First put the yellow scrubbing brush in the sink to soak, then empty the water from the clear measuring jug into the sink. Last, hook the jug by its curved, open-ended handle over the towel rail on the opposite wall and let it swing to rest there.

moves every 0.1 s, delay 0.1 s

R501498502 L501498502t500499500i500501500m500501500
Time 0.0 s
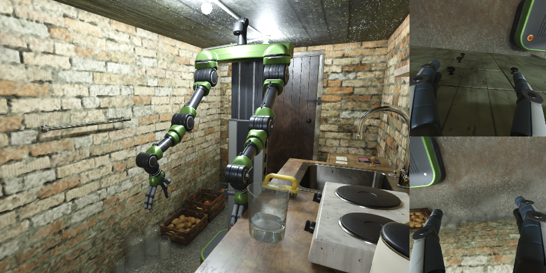C510 R441634552500600500452500412126t500425646i512574647m488574647e470541605 L538634498500600500548500588126t500575645i512426647m488426647e567541552

L498499503499498501500t500491500i500509500m500509500
L494500503498496502500t500488500i500512500m500512500
L487501505497490504500t500489500i500511500m500511500
L479501506495484506500t500489500i500511500m500511500
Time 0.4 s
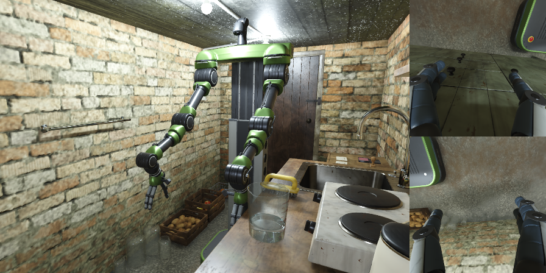C510 R441634552500600500452500412126t500425646i512574647m488574647e470541605 L536634499499600499545502589109t500564646i512438647m488438647e567542553

L472499507493476509500t500499500i500501500m500501500
L467496508493470511500t500492501i500506501m500506501
L467489506493466512500t500497500i500503500m500503500
L470482504495464512500
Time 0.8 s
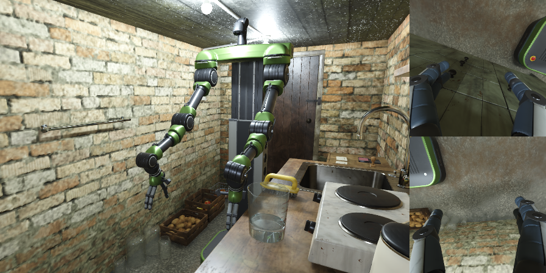C510 R441634552500600500452500412126t500425646i512574647m488574647e470541605 L528634500492599491522511597098t500558646i512443647m488443647e569547558

L476475501497464511500t500498499i500503499m500503499
L481468499498463511500t500494500i500504500m500504500
L488462496500463510500t500481499i500513500m500513500
L494456493501462510500t500496500i500504500m500504500
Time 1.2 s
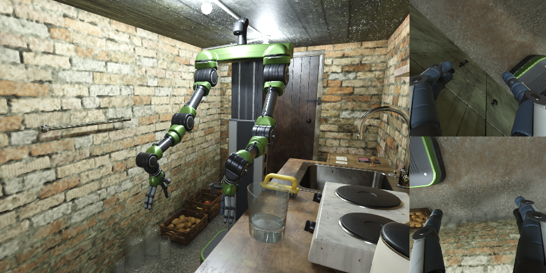C510 R441634552500600500452500412126t500425646i512574647m488574647e470541605 L519625500485597482477515596082t500549646i512450647m488450647e575556568

L501451490502462510500t500505500i500497500m500497500
L507447488503462509500t500510500
L513444487504462508500
L519442486504463508500
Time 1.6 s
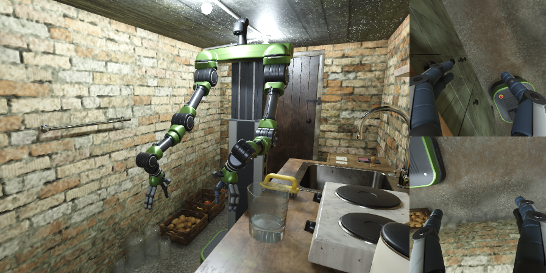C510 R441634552500600500452500412126t500425646i512574647m488574647e470541605 L519612497484596478443509582087t500553646i512448647m488448647e578558571

L525442486505463508500
L530441486505462508500
L535442487505462507500
L539443489505462507500
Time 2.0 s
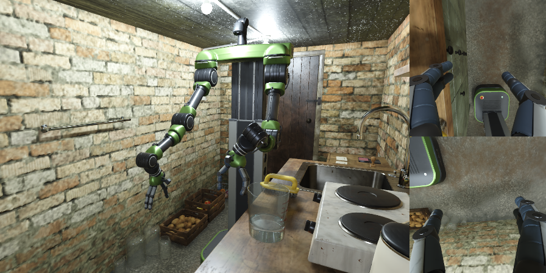C510 R441634552500600500452500412126t500425646i512574647m488574647e470541605 L528591491486596477412499548089t500554646i512447647m488447647e584561573

L542446491505462507500
L545449493505462508500
L547454497506462508500
L549459501506463508500
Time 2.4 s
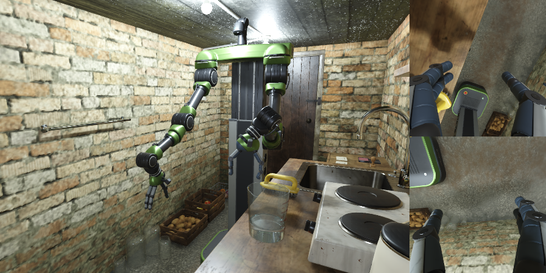C510 R441634552500600500452500412126t500425646i512574647m488574647e470541605 L542575488487596477401489509089t500554646i512447647m488447647e589562574

L549465505506463508500
L549471509506463509500
L548479514506463509500
L547486519506463509500
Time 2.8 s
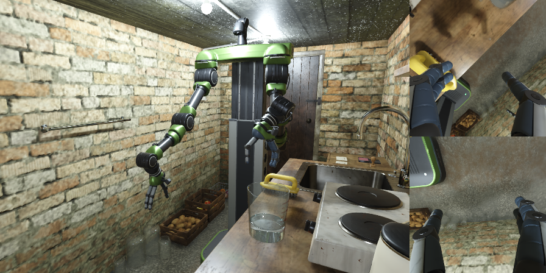C510 R441634552500600500452500412126t500425646i512574647m488574647e470541605 L557566490487597478407481469089t500554646i512447647m488447647e594564577

L546496525507463508500
L545504531508462508500
L543513535508464507500
L539518537507467505500
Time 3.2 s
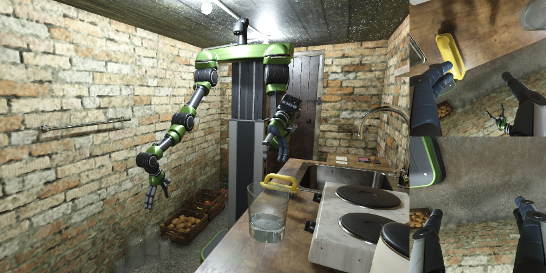C510 R441634552500600500452500412126t500425646i512574647m488574647e470540605 L571566498487597481429477434089t500554646i512447647m488447647e598568589

L533518533506474503500
L524516527505480502500
L516511518503488501500
hold
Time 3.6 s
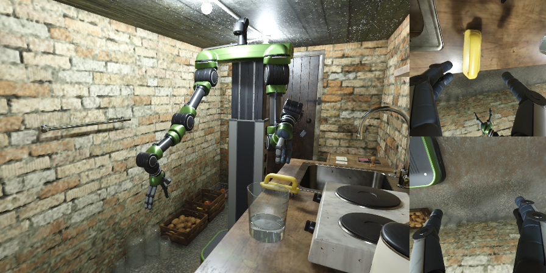C510 R441634552500600500452500412126t500425646i512574647m488574647e470540605 L580571507488598484448479417089t500554646i512447647m488447647e600570601

hold
hold
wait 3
L501499502500499500500
hold
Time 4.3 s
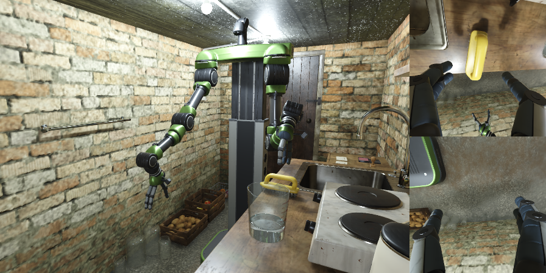C510 R441634552500600500452500412126t500425646i512574647m488574647e470540605 L581572508488598484450480416089t500554646i512447647m488447647e600570602

hold
L500499502
hold
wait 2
L499505500501501499500
